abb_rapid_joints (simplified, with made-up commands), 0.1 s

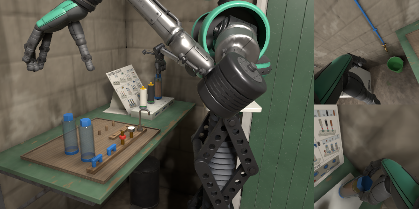R joints 8 47 39 70 3 -82 45, 298 -782 219, 0 0 -100, -2 -100 0, 43, tips 13 18 124, 24 76 125, 6 77 126, -9 40 62, -21 39 55. L joints 21 70 16 112 72 -96 15, 419 426 462, 0 0 -100, -100 0 0, 96, tips 15 12 123, 21 -106 124, 4 -106 125, -13 -107 122, -28 -104 102. Torso joints 433. Base. Camera 174 944 542, 7 -95 -30, -100 -8 1
T_ROB_R: MoveAbsJ [8.4,47.2,38.9,70.1,3.1,-81.8,45.5], v10, fine, tool0;
T_ROB_R: g_MoveTo 43.5;
T_ROB_R: Set_thumb [13.0,17.8,124.5];
T_ROB_R: Set_index [24.5,75.5,125.4];
T_ROB_R: Set_middle [6.2,77.0,125.6];
T_ROB_R: Set_ring [-9.3,39.8,62.1];
T_ROB_R: Set_little [-20.7,39.3,55.5];
T_ROB_L: MoveAbsJ [21.2,69.8,16.0,111.5,71.6,-96.1,14.9], v10, fine, tool0;
T_ROB_L: g_MoveTo 96.0;
T_ROB_L: Set_thumb [15.0,12.0,123.1];
T_ROB_L: Set_index [21.1,-105.7,124.2];
T_ROB_L: Set_middle [4.0,-106.2,125.3];
T_ROB_L: Set_ring [-12.5,-106.9,121.5];
T_ROB_L: Set_little [-28.1,-104.4,102.2];
Set_torso [433.2];
Set_base [0.0,0.0,0.0];

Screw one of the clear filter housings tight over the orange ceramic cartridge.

T_ROB_R: MoveAbsJ [0.0,47.5,47.4,72.2,21.9,-72.2,15.6], v400, fine, tool0;
T_ROB_R: g_MoveTo 31.9;
T_ROB_R: Set_thumb [14.6,24.0,124.5];
T_ROB_R: Set_index [23.6,70.7,125.4];
T_ROB_R: Set_middle [6.2,71.0,125.6];
T_ROB_R: Set_ring [-10.3,39.9,66.6];
T_ROB_R: Set_little [-20.9,39.4,59.8];
T_ROB_L: MoveAbsJ [21.5,70.0,15.5,111.4,71.6,-96.0,15.0], v20, fine, tool0;
Set_base [-0.1,-0.1,0.0];
